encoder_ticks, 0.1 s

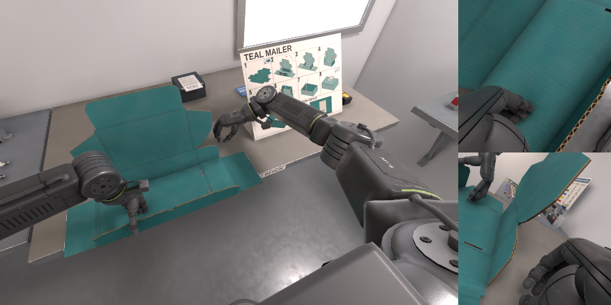R joints 58 39 -62 51 126 -67 -78, 598 -220 50, -1 37 -93, 35 87 35, 7, tips 13 30 104, 18 49 105, 3 49 105, -10 50 102, -24 52 92. L joints 75 36 -94 107 70 -77 61, 424 85 39, -52 8 -85, -83 20 52, 81, tips 13 8 103, 18 -89 104, 3 -88 105, -10 -90 102, -23 -87 86. Torso joints 752. Base. Camera 121 -33 569, 60 -27 -75, -41 -91 0
2710,2496,1343,2632,3482,1291,1165,7,13,30,104,18,49,105,3,49,105,-10,50,102,-24,52,92,2900,2462,978,3269,2850,1174,2745,81,13,8,103,18,-89,104,3,-88,105,-10,-90,102,-23,-87,86,752,0,0,2048

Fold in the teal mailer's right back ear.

2680,2486,1337,2690,3462,1336,1181,7,13,29,105,18,49,105,4,48,105,-10,50,102,-24,52,92,2888,2456,974,3243,2872,1178,2723,81,12,6,103,18,-89,104,6,-106,101,-10,-90,102,-23,-88,85,750,0,0,2048
